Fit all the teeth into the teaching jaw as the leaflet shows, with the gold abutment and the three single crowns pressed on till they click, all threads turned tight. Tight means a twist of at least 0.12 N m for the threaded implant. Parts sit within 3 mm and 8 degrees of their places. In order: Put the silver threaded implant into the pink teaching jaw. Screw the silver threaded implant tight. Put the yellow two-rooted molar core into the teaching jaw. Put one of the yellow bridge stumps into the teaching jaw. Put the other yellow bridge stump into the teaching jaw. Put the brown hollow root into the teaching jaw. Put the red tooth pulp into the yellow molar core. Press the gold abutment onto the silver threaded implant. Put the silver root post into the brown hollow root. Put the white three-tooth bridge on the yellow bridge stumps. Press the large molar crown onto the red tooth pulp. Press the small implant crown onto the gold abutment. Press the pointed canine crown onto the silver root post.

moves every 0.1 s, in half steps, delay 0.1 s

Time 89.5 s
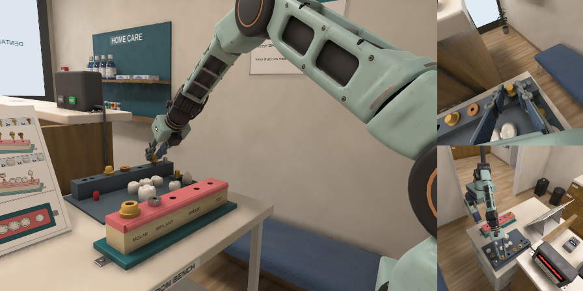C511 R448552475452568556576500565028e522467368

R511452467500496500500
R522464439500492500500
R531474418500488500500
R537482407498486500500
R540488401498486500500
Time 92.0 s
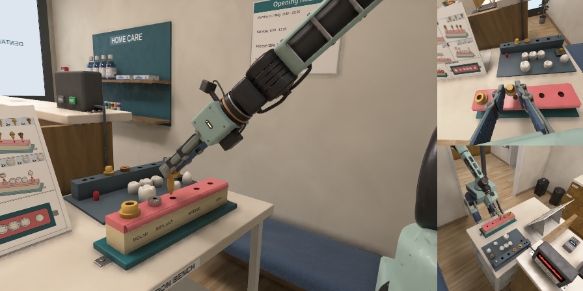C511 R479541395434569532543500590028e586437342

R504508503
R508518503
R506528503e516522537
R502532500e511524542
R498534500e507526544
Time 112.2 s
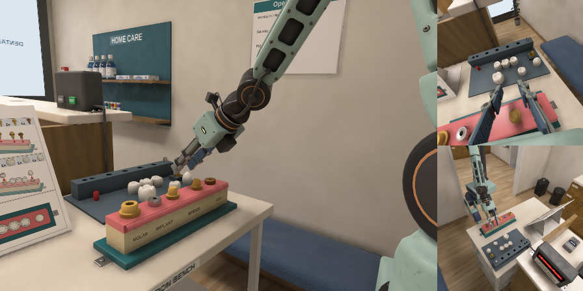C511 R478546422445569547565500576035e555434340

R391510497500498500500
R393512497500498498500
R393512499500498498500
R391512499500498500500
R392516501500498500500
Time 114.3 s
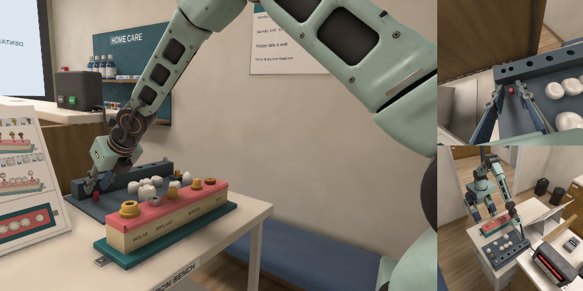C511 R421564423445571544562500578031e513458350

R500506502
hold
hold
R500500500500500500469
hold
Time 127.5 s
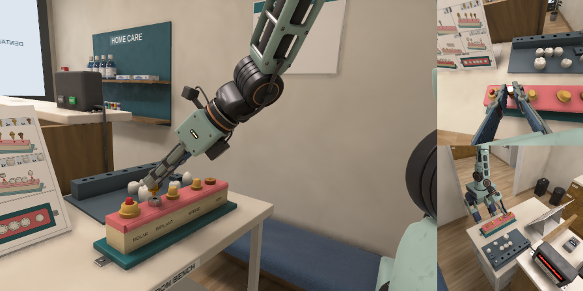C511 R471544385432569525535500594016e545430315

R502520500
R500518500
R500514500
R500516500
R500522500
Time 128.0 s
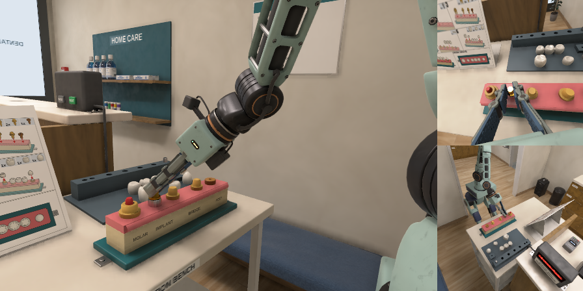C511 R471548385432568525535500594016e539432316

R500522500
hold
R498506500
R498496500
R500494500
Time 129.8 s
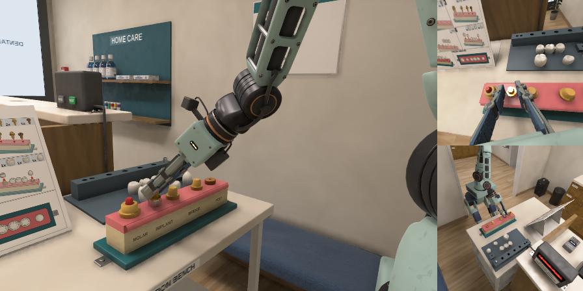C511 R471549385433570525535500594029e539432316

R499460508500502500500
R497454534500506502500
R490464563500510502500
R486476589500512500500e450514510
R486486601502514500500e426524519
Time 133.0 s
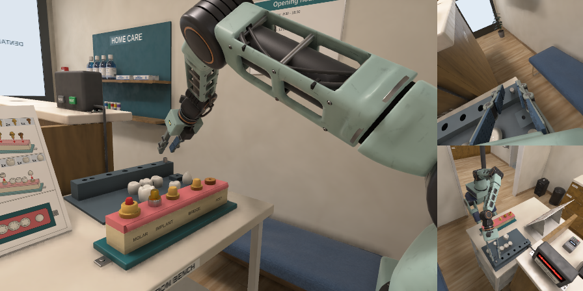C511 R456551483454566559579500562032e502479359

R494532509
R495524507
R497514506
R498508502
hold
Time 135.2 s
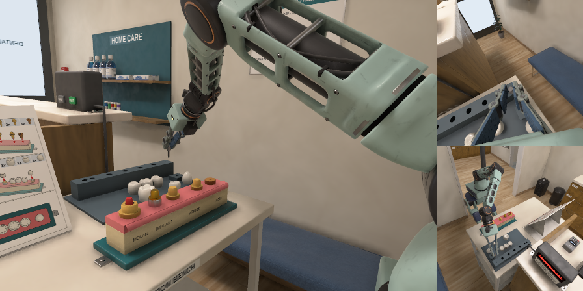C511 R460544476453566559579500562015e504469352

R559486412498498498500e528432436
R559486412e538434441
R561488412e543438444
R561490412496498497500
R559492410
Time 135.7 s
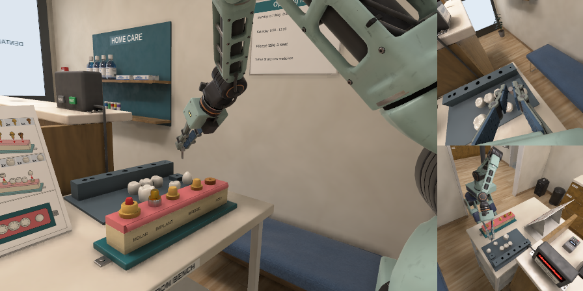C511 R476539453454566559579500562015e513450335

R558492414
R561496412
R560500414498498500500
R550508427
R537514443e547480475
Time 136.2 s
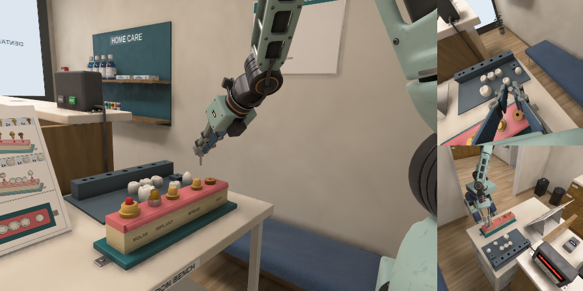C511 R492537429453566558578500563015e532435321

R521518467
R510518485
R502512498
hold
hold
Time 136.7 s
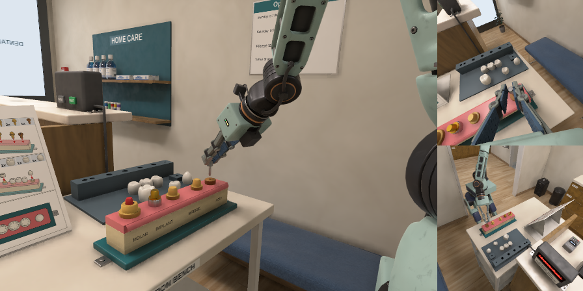C511 R498541421453567558578500563015e537433318

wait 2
R502502500
R502508500
R502512502
R502512502
R502510500
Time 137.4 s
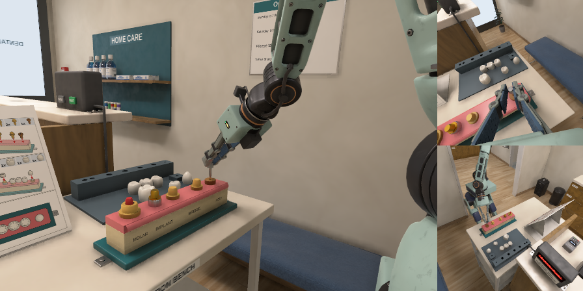C511 R498542421453567558578500563015e534434318

R502510500
R500512500
R500512500
R500512500
R500510500
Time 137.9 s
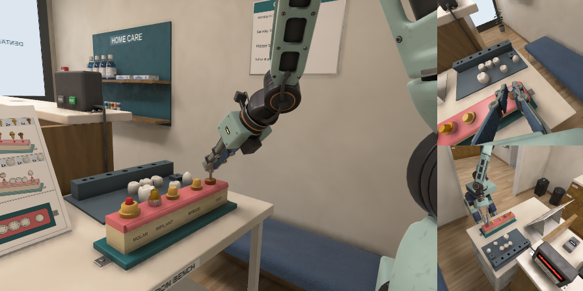C511 R498545421453567558578500563015e530436320

R500510500
R500512500
R500512500
R500512500
R502512500
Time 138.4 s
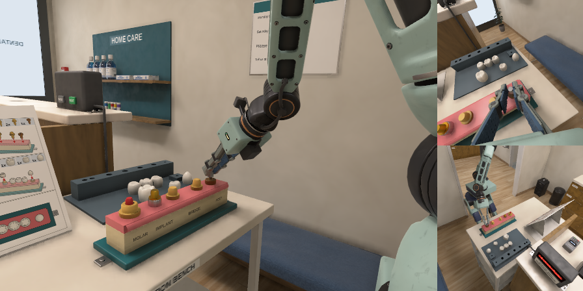C511 R498549422453567558578500563015e525438321

R500508500
hold
hold
R500502500500500498513
hold
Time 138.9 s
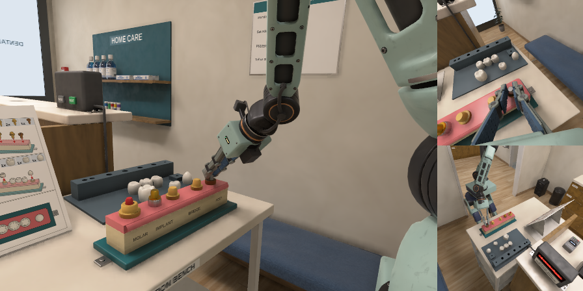C511 R498550421453567558578500563015e524439322

hold
hold
hold
hold
R500482500
R496466501
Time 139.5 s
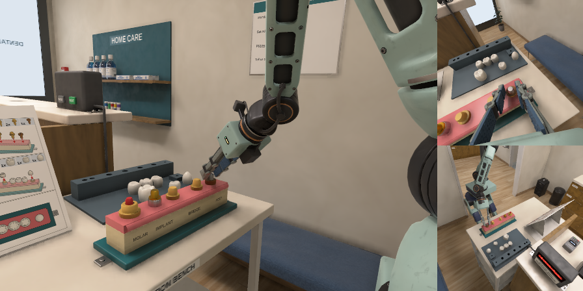C511 R498550421454567558578499563028e524439322

R480466511500498500500
R458480522498494500500
R434498532498492500500e465520519
R421508540498490500540e441536527
R412516543498488500540
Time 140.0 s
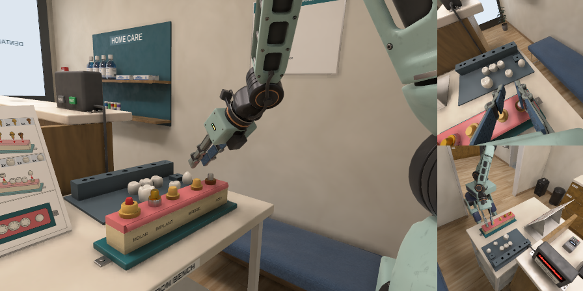C511 R488545427451568555575500566028e526438322

R412520543498488500540
R412522543498488498540
R410524542498488498540
R412528543498488500540e447556540
R418530542500488500540e449560539
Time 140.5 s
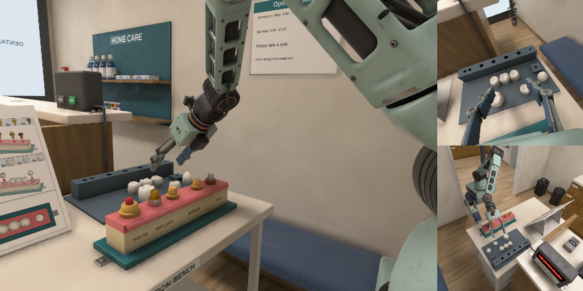C511 R464551438447570547567500574089e511450333

R434532534500490500537
R450530524
R471524516502498502500
R487518506502498502500
hold
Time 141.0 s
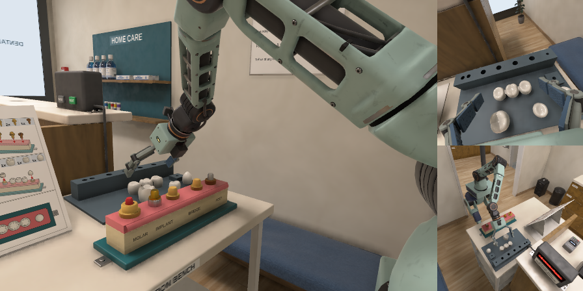C511 R450558445444571543562500578133e502463341

hold
hold
hold
hold
R493518503
R489536506
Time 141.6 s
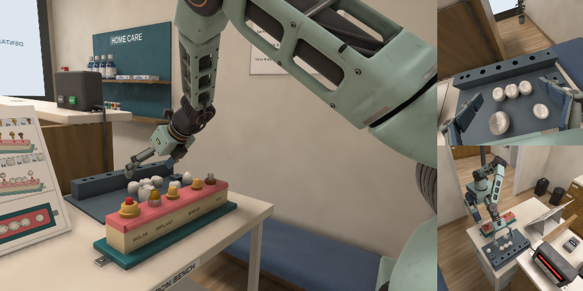C511 R450559446444570544562500579133e502463342

R487546508500500498500
R489542508
R493530507
R495518505e489518504
R498508502
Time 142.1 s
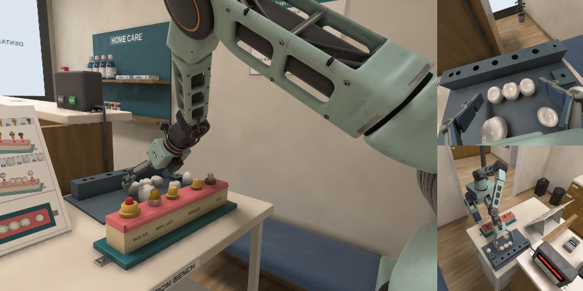C511 R447569448445571544562500579133e498470345

hold
hold
R500500500500500500460
R500500500500500500460
R500500500500500500460
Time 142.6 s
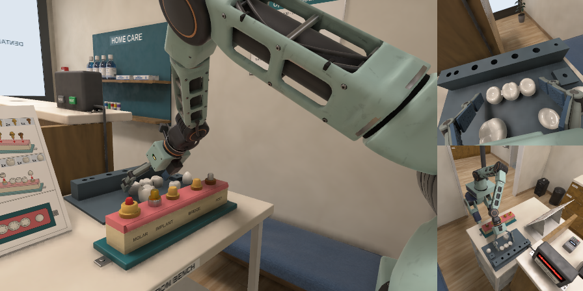C511 R446570448444571544562500579126e497472345

R500500500500500500460
R500500500500500500460
R500500500500500500490
R500500500500500500490
R500502500500500500490
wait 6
R500480498
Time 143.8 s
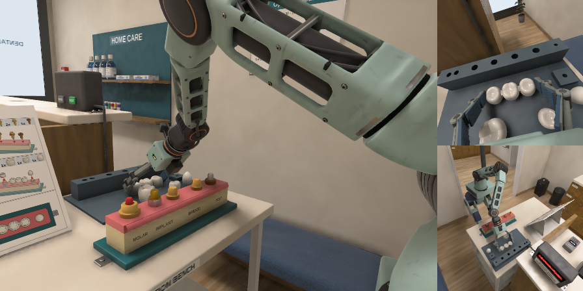C511 R447570448444571544562500579116e497471345

R505456493
R520432477
R535428459500498500500
R546434442e538432449
R555446434498498500500e545432446
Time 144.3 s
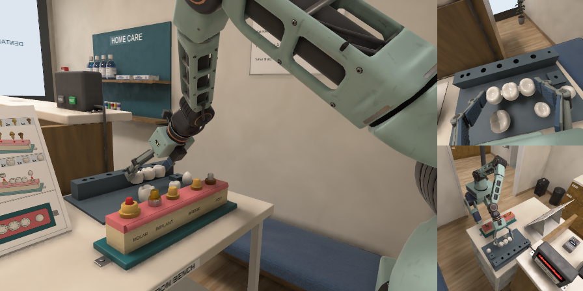C511 R451558443444570544562500579116e503461340

R558458428498496500500e553434450
R563464425e560436451
R565470423498496498500
R563474423
R563478423
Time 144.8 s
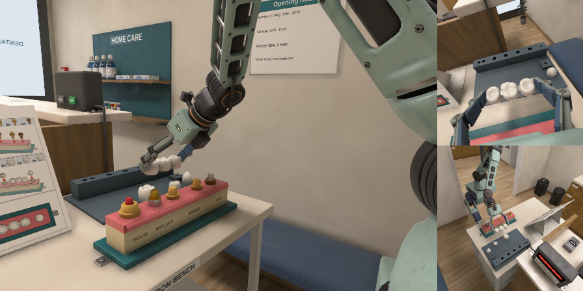C511 R469545422443570543560500580116e522440323

R565482423498498500500
R555494434498496500500
R541506448
R523514469
R510516487
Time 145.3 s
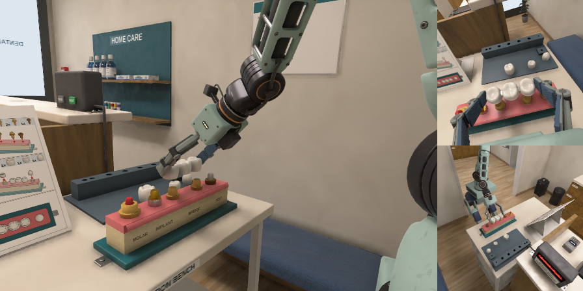C511 R482543406442570542559500581116e540432317

hold
hold
hold
hold
hold
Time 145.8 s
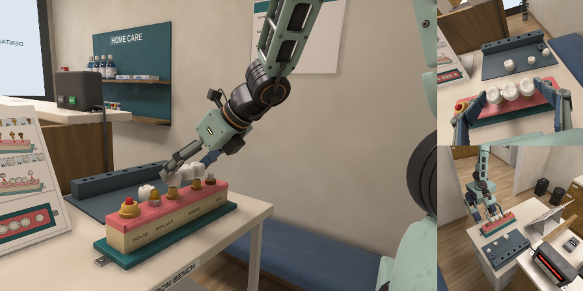C511 R483545404443571541558500581116e540432317

R498512498
R498526498
R500532500
R500530500
R502520500
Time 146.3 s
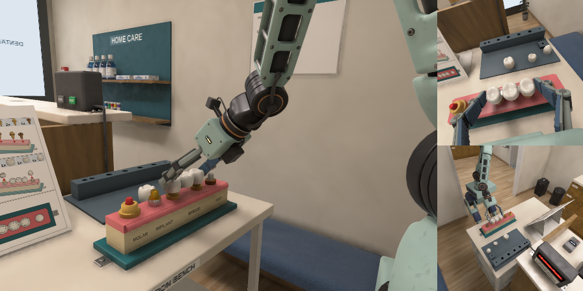C511 R483550404442571541558500581116e534434318

hold
hold
R500502498500500500510
R500502498500500500508
hold
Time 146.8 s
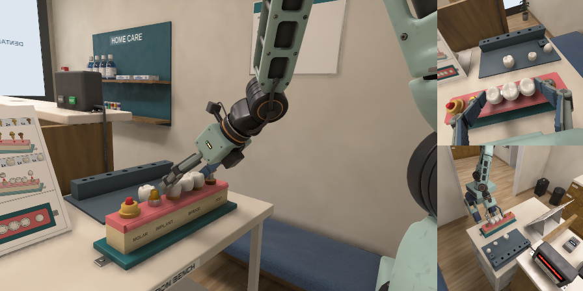C511 R483552404442570541558500581121e531435319

hold
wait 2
R500482502
R495464503498500498500
R479464517496502497500e520492491
R458478536497502495500
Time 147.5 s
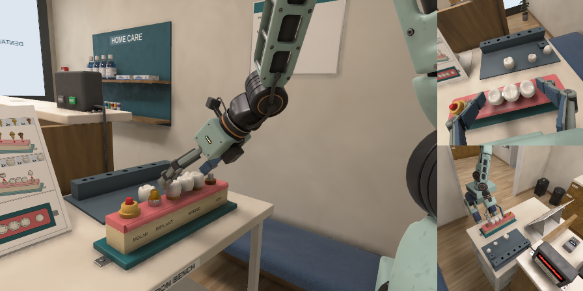C511 R483548404443571541558500581124e535433318

R435498554495502491500
R425510563493504491460
R421520564493506491460
R421528562493504491460e403566527
R437534551495504493460
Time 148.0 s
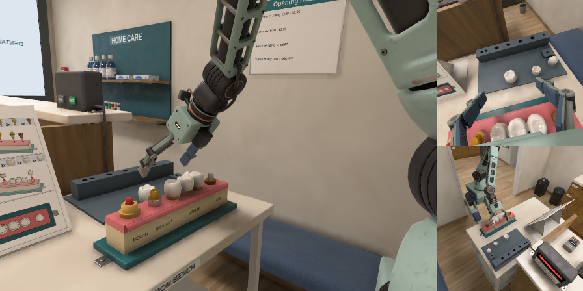C511 R466548418450578538561500579116e519442323

R456536537497502495460
R475528520498502498470
R489520508
R496510501
hold
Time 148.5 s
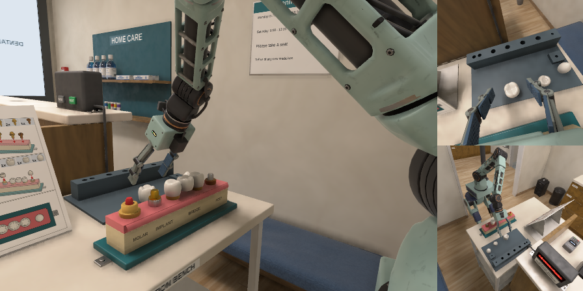C511 R455556427455582536562500578083e505454328

hold
hold
hold
R498518500
R496536501
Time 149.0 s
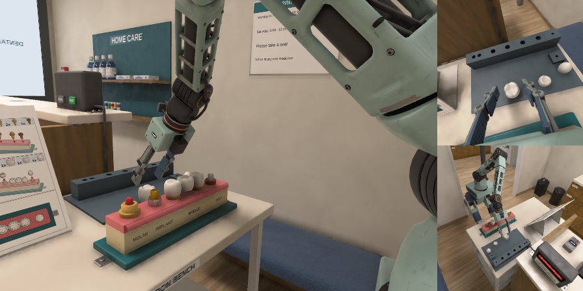C511 R455556427454581536562500578060e505454328

R495546503502498500500
R497542504
R498532502
R498520502
hold
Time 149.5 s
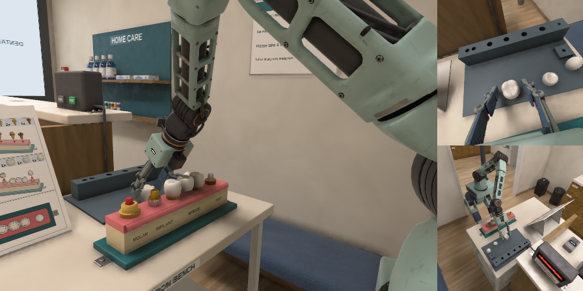C511 R454566427454581537562500579060e502458333

R500502500
hold
R500500500500500500460
R500500500500500500460
R500500500500500500460
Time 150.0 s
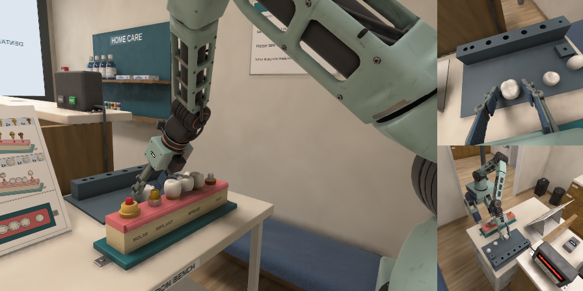C511 R454568427454581537562500579055e502459333

R500500500500500500460
R500500500500500500490
R500500500500500500490
R500500500500500500490
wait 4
R501482492
R501464480e512476474
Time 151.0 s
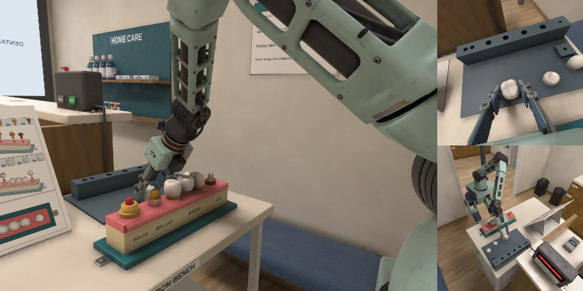C511 R454568427454581537562500579043e502459333

R505450456e523462455
R508448435500498500500e537450445
R512448423e548446439
R511450417498498500500
R512454413
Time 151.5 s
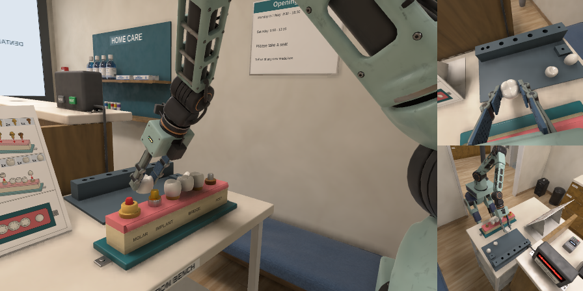C511 R456555414453580537561500579043e510447321

R512456413498496500500
R512458413
R512460413
R511466421500498498500
R507474430
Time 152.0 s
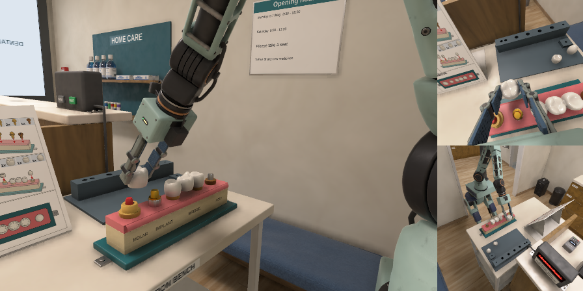C511 R459543391452580535560500580043e530435306

R506478438498498500500
R505484440
R508496451
R503506470
R502512490
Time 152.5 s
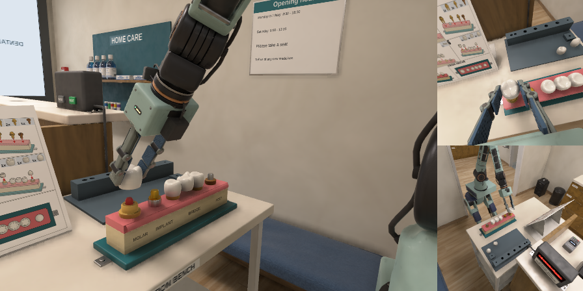C511 R462539374452581534559501581043e543431297

hold
R500502500
hold
hold
R500500500
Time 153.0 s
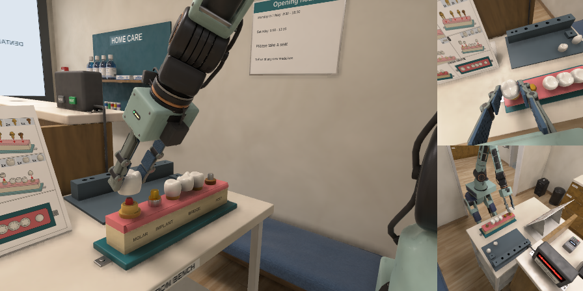C511 R462540372452581534559501581043e543431297

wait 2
R502512498
R502524498
R502528500
R502528500
R502528498
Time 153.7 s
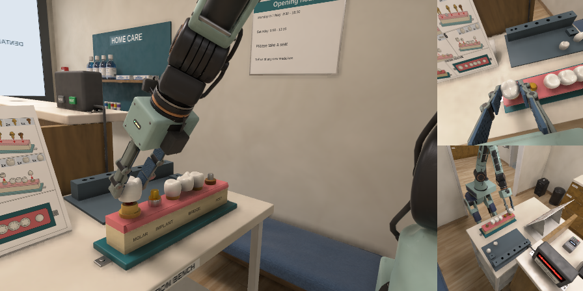C511 R462544372452581534559501581043e542431301

R502524500
R502518500
R500514500
R500512498
R500514498
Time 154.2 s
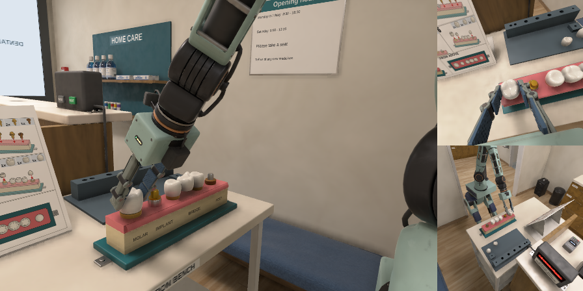C511 R462549372452580534559501581043e542431307

R502514498
R502514498499498496500
R500508498
R500502498
R500502500500500498500
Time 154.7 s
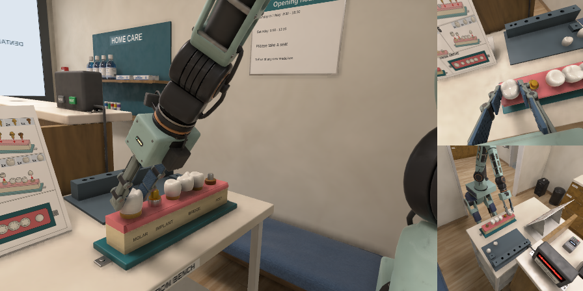C511 R462550372451580534558501581042e542431308

hold
hold
hold
R500500500500500500500
hold
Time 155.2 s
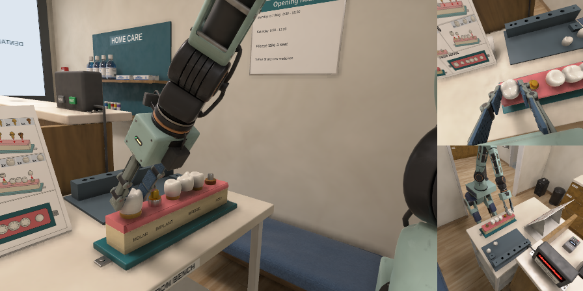C511 R462550372452581534558501581042e542431307

hold
hold
R500500500500500500513
hold
hold
hold
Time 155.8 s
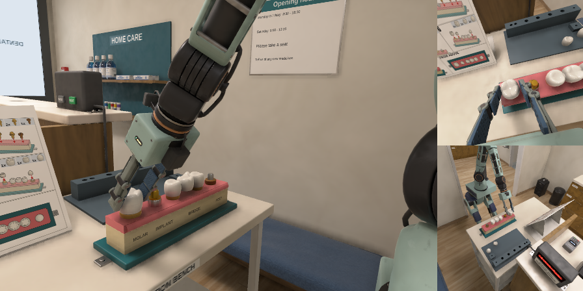C511 R462550372452581534558501581054e542431307

hold
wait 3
R498480500
R498460500500498500500
R499440508502494500500e530494474
R504426529502494502500
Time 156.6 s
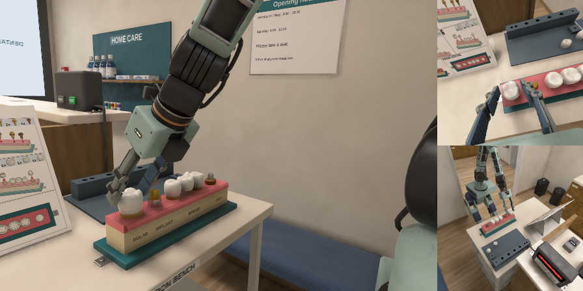C511 R462545372452581534558501582056e543431303

R509434548502492502500
R510460562502492502500e512498528
R513480573502492502500e487502528
R513494569502492502500e466506521
R511504560502492502500e451510516
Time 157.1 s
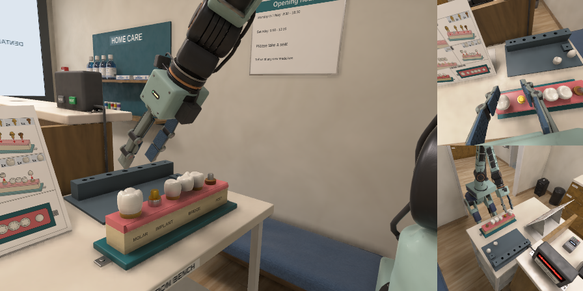C511 R465532387447579531551500586056e546430307

R509512558502492502500e439516517
R512516567502492502493e424524520
R515524581503490505500e413534541
R517532596503486505500e412544569
R518536602503486505500e425550589
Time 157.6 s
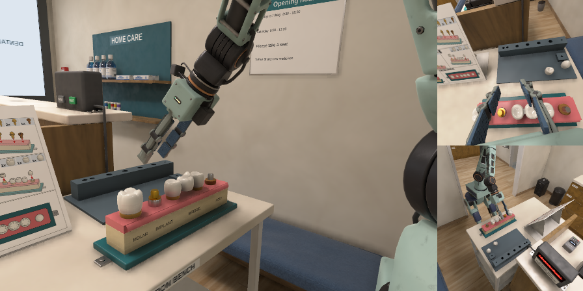C511 R467535403443578527544500590049e529435313

R518538600503486505500e440554596
R518540600503488507500e453560604
R517542598503488507500e467564604
R517542596503488505500e478566602
R514542589501490504500e487566593
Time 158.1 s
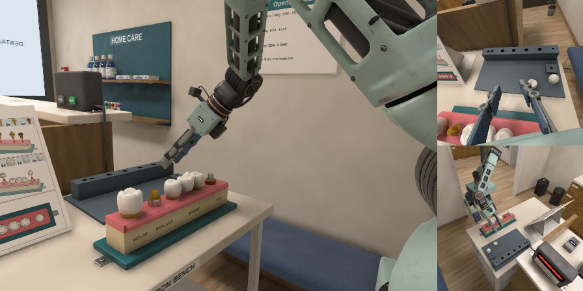C511 R472546431436574521531500595049e514451340

R508542574501492504500
R504538551
R500526526502498500500
R496518510
hold
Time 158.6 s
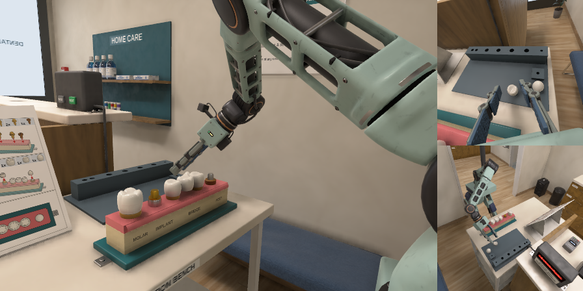C511 R474556448433573516524501597049e512466359

hold
hold
hold
hold
R494518499
